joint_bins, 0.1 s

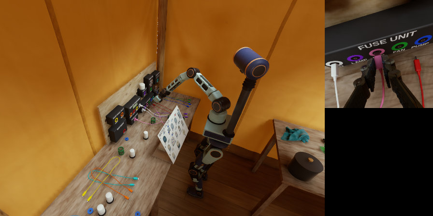R joints 33 64 21 85 18 -4 -47, 736 -177 73, 64 -1 -77, -1 -100 0, 16. Torso joints 426. Base. Camera 73 1159 1184, 28 -74 -61, -92 -39 5

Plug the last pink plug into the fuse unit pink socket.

126 129 126 125 129 130 129 0 128 128 128 128
